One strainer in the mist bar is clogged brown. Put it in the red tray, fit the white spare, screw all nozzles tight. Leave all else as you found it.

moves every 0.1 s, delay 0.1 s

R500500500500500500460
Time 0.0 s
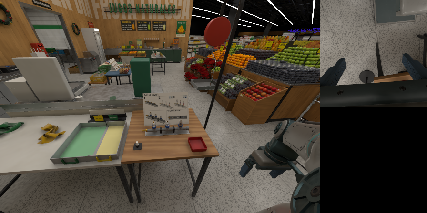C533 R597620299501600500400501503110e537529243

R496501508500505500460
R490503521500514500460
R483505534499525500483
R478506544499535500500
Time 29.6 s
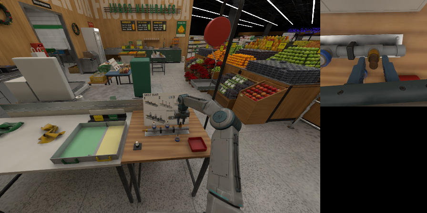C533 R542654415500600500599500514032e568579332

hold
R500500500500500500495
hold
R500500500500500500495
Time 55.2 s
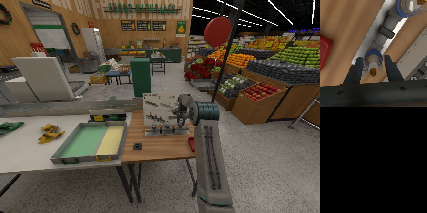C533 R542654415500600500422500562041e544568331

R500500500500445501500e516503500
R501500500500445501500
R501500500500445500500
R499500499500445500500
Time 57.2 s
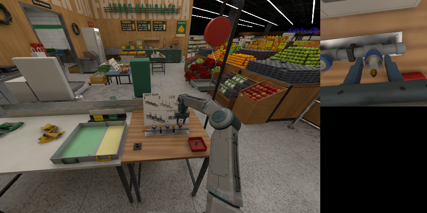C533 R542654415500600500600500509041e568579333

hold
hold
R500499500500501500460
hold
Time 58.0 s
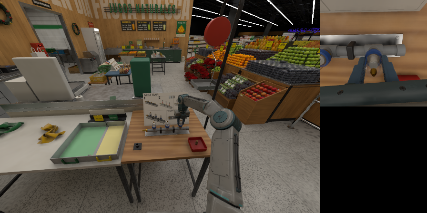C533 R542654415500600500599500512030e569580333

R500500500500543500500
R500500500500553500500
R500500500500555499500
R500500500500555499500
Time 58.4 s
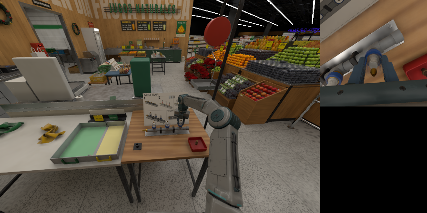C533 R542654415500600500587500452030e566577332

R500500500500555499500
R501500500500555499500e490493499
R501500500500555499500
R501500500499555499500
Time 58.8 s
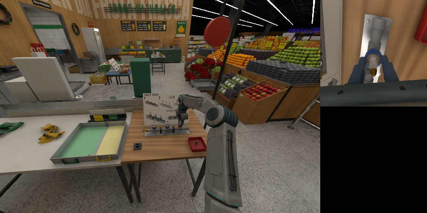C533 R542654415499600501523501403030e562574332

R501500500499555499500
R501500500499555498500
R501500500499555499500
R500500500499555499500
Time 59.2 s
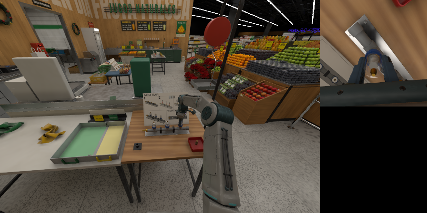C533 R542654415500600501443501418030e556571331

R500500500499555499500e489499501
R500500500499555499500
R500500500499555500500
R500500500499555500500
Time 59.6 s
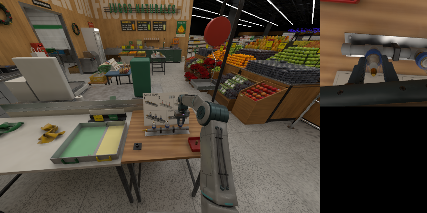C533 R542654415500600501401500487030e551569331

R500500500499555500500
R500500500499555500500
R500500500499555500500
R500500500499555500500
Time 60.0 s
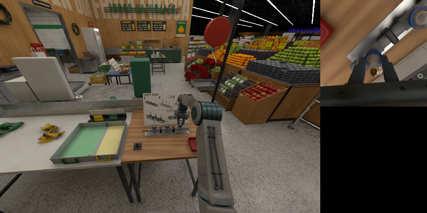C533 R542654415500600501424500565030e545568331

R500500500499555500500
R500500500499554500500
R500500500499554500500
R500500500499555500500
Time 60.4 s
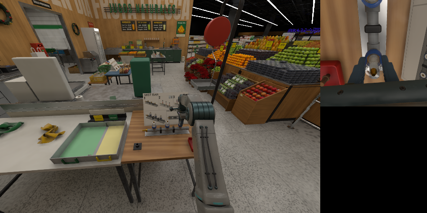C533 R542654415500600501507499600030e537567331

R500500500499555500500e490502502
R500500500499555500500
R500500500499555500500
R500500500499555500500
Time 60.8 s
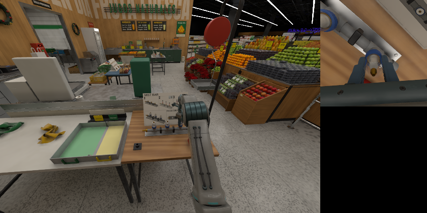C533 R542654415500600501572500570030e533568332

R500500500499552500500
R500500500499539500500
R500500500499524500500
R500500500499511500500
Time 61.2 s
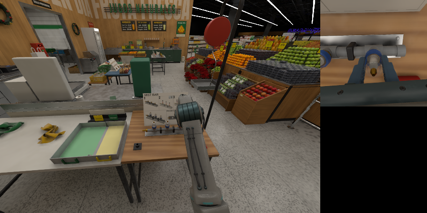C533 R542654415500600500599500510030e528569332

hold
hold
R500500500500500500515
R500500500500500500511
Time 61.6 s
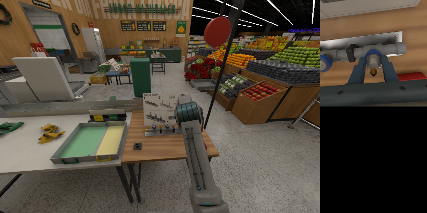C533 R542654415500600501600500504045e527569332

hold
R501500500
R501500500499496500500
R500500499499477500500
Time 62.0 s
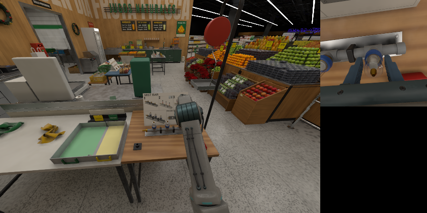C533 R542654415500600500600500505041e527569332

R500500500500456500500
R500499500501447500500
R500500500500445501500
R500500500500445501500
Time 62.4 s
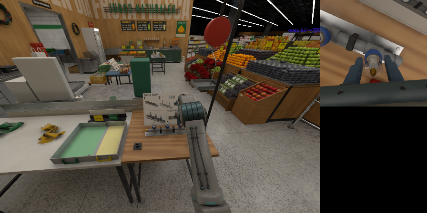C533 R542654415500600500570500572041e532568332

R501500500500445501500
R500500499500445500500e516498499
R500500500500445500500
R500500500500445501500
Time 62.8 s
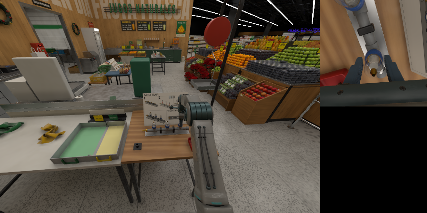C533 R542655415500600500504500600041e537568332

R500500500500445501500
R500500500500445500500
R500500500500446500500
R500500500500446501500
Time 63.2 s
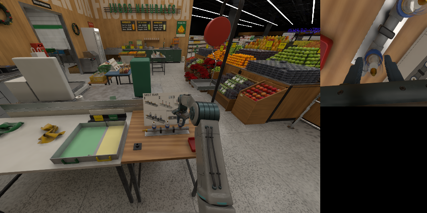C533 R542654415500600500428500570041e543568331

R500500500500445501500
R500500500500445500500
R500500500500445500500
R500500499500445500500
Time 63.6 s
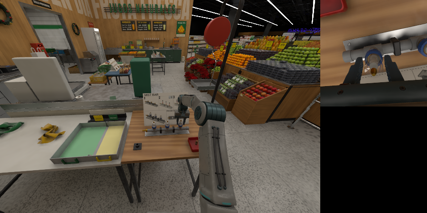C533 R542654415500600500401500484041e550569331

R500500499500445500500
R500500500500445501500e516506501
R500500500500445501500
R501500500500446500500
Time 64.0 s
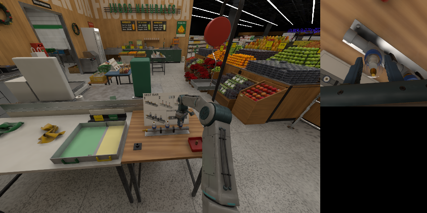C533 R542654415500600500446500416041e556571331

R499500500500446500500
R500500500500445500500
R501500500500445501500
R500500500500445501500
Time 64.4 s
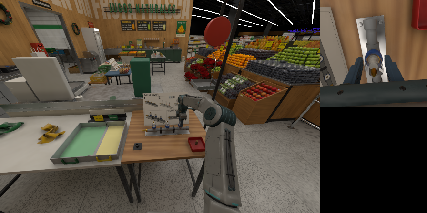C533 R542654415500600500516500401041e559573332

R500500500500445500500
R500500500500445500500e513509501
R500500500500445501500
R500500500500445501500
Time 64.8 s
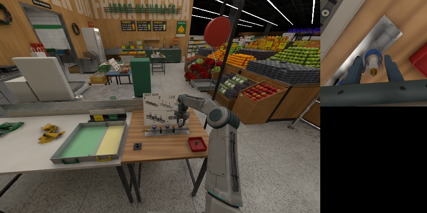C533 R542654415500600500589500454041e566577332

R500500500500448501500
R499500500500461500500
R500500500500477500500
R500500499500489500500
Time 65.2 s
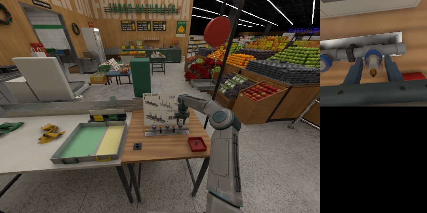C533 R542654415500600500600500509041e568579333

hold
R500500500
R500500500500501500460
R500500500
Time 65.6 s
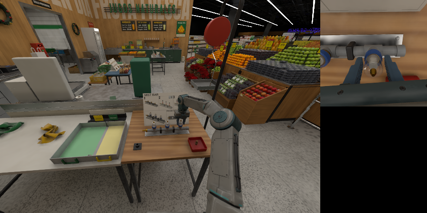C533 R542654415500600500599500515041e569580333

hold
hold
R500500500500503500500
R500500500500523500500
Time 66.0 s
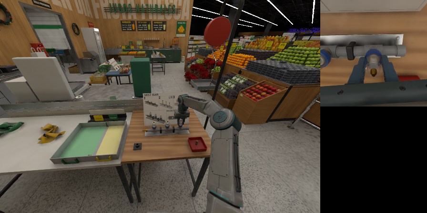C533 R542654415500600500599500514030e569580333

R500500500500544500500
R500500500500553500500e493493499
R500500500500555499500
R500500500500555499500
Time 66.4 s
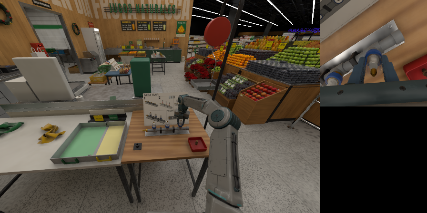C533 R542655415500600500587500452030e566577332

R500500500500555499500
R501500500500555499500
R501500500499555499500
R501500500499555499500e489496500
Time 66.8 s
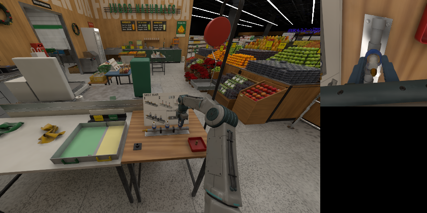C533 R542655415499600501512501401030e560573332

R501500500499555499500
R501500500499555499500
R500500500499555499500
R500500500499555499500
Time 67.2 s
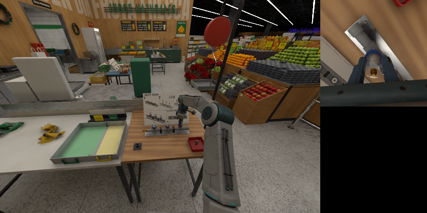C533 R542655415499600501443501418030e557571331

R500500500498555499500
R500500500498555499500
R500500500499555500500
R500500500500555500500e491498500
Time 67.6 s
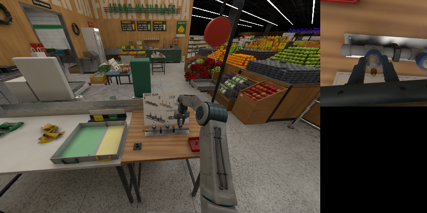C533 R542655415500600500401500487030e550569331

R500500500499555499500
R500500500499555499500
R500500500500555499500
R500500500500554499500
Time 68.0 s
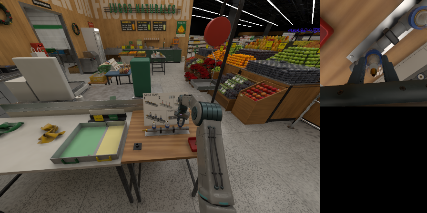C533 R542655415500600500424500565030e545568331

R501500500499554499500
R501500500499555499500
R501500500499555499500
R500500500499555499500
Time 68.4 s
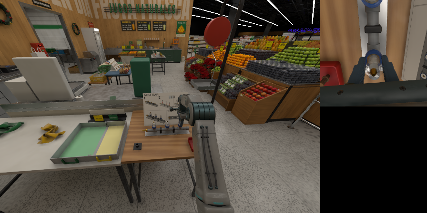C533 R542655415499600501507499600030e538568332

R500500500499555499500
R500500500499555499500
R500500500499555499500
R500500500499555499500e490503502
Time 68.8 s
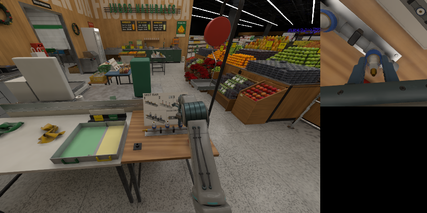C533 R542655415500600501572500570030e533568332

R500500500499552500500
R500499500499540500500
R500499500500525500500
R500499499500513500500
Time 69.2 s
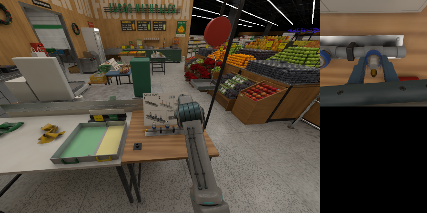C533 R542655415500600500600500509030e528569332

hold
hold
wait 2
R500499499500502500520
hold
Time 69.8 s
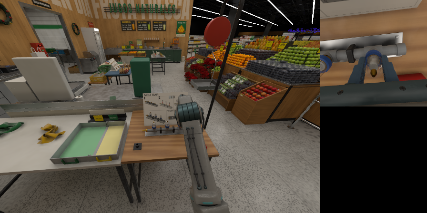C533 R542655415500600500600500506030e528569332

hold
hold
R501494500499500500540
R501481500
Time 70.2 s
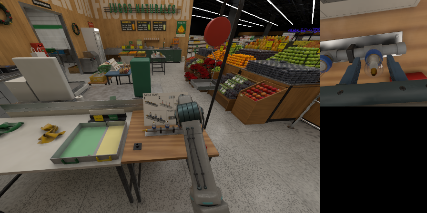C533 R542655415500600500600500504050e528569332

R501466500
R500455499
R500450494
R501450488
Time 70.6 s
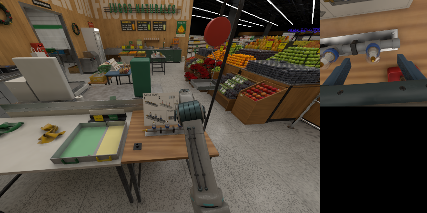C533 R542641414500600500600500504090e529566329

R501455484
R502465484500500500500
R501478489
R500491495
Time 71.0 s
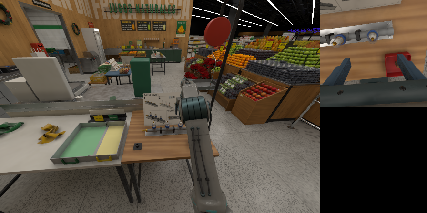C533 R543622408500600500600500504090e529557322

hold
hold
hold
hold
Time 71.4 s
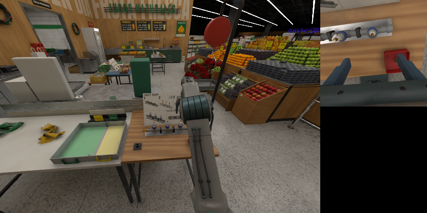C533 R543620407500600500600500504090e529556321

hold
hold
hold
hold
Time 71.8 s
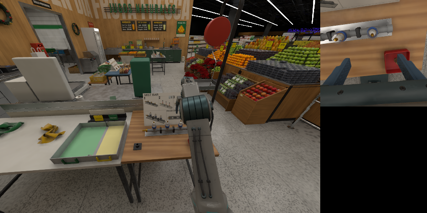C533 R543620407500600500600500504090e529556321

hold
hold
hold
hold
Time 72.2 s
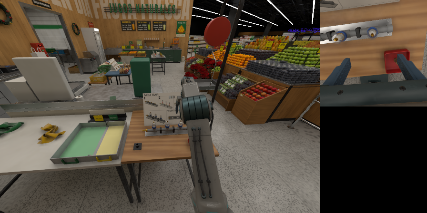C533 R543620407500600500600500504090e529556321

done
